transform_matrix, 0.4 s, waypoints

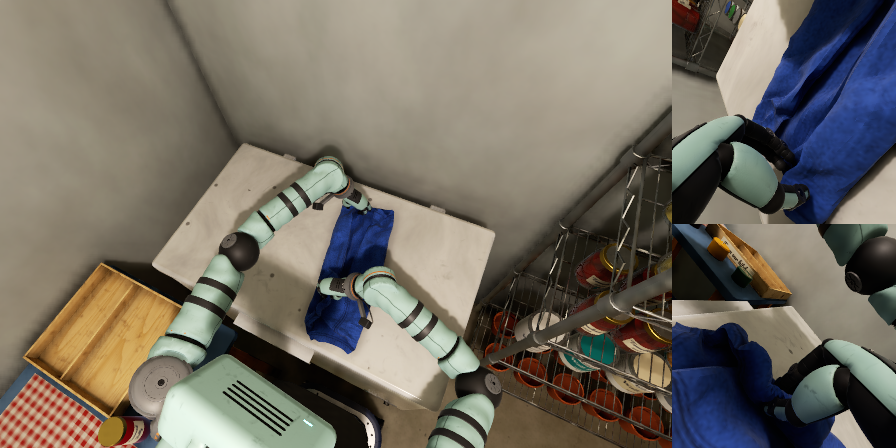R 425 88 62, -3 25 -97, -13 96 25, 0, tips 12 29 105, 17 41 105, 3 42 106. L 696 128 63, 19 26 -95, -13 96 24, 26, tips 13 -20 104, 18 -59 105, 4 -59 105. Base. Camera 217 -120 966, 40 27 -88, 42 -90 -8
right matrix: -0.991 -0.131 -0.033 0.425 -0.135 0.960 0.247 0.088 -0.001 0.249 -0.969 0.062; gripper: 0.000; thumb: 0.012 0.029 0.105; index: 0.017 0.041 0.105; middle: 0.003 0.042 0.106
left matrix: -0.973 -0.126 0.193 0.696 -0.073 0.963 0.260 0.128 -0.218 0.239 -0.946 0.063; gripper: 0.026; thumb: 0.013 -0.020 0.104; index: 0.018 -0.059 0.105; middle: 0.004 -0.059 0.105
base: 0.000 0.000 0.000

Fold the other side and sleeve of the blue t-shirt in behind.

right thumb: 0.015 0.051 0.096; index: 0.016 0.028 0.099; middle: 0.004 0.035 0.102
left matrix: -0.972 -0.134 0.194 0.697 -0.093 0.974 0.206 0.125 -0.217 0.182 -0.959 0.062; index: 0.018 -0.058 0.105
